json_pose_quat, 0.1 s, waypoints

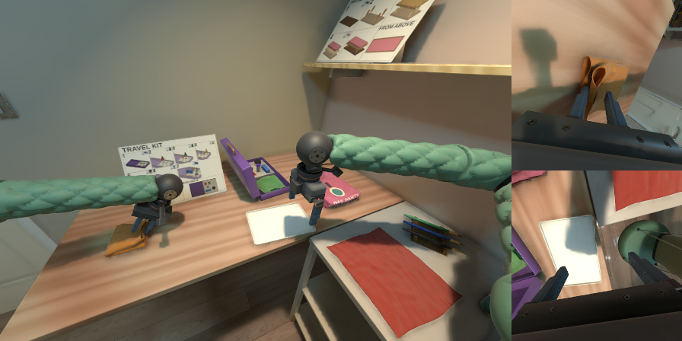R 520 -220 152, 0 0 -100, -98 -20 0, 110. L 611 336 35, -13 63 -77, -15 75 64, 30. Base. Camera 149 -14 548, 83 -13 -54, -15 -99 0
{"right": {"position": [0.520, -0.220, 0.152], "rotation": [0.000, -0.775, 0.632, 0.000], "gripper": 0.110}, "left": {"position": [0.611, 0.336, 0.035], "rotation": [0.034, 0.092, -0.935, -0.340], "gripper": 0.030}, "base": [0.000, 0.000, 0.000]}

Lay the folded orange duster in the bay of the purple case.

{"right": {"position": [0.521, -0.219, 0.152], "rotation": [-0.003, -0.774, 0.634, 0.003]}, "left": {"position": [0.612, 0.327, 0.052], "rotation": [0.031, 0.093, -0.938, -0.333]}}
